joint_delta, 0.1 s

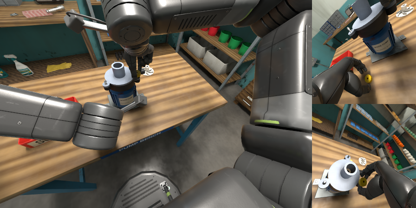R joints 137 33 -103 118 86 -95 108, 466 -131 991, 0 -1 -100, 88 -47 0, 28, tips 15 25 124, 24 69 125, 6 68 125, -10 40 66, -22 39 59. L joints 127 10 -108 130 75 -88 135, 375 13 859, 0 0 -100, -97 -26 0, 40, tips 15 -19 125, 24 -74 126, 6 -75 126, -10 -40 66, -22 -39 59. Torso joints 173. Base. Camera 154 -37 1244, 51 -31 -80, -43 -90 8

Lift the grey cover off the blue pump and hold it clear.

R501501501501501499500499t500501500i500500500m500499500r500500500l500500500 L500500500500500500500501t500500500i500500500m500500500r500500500l500500500 B500500500
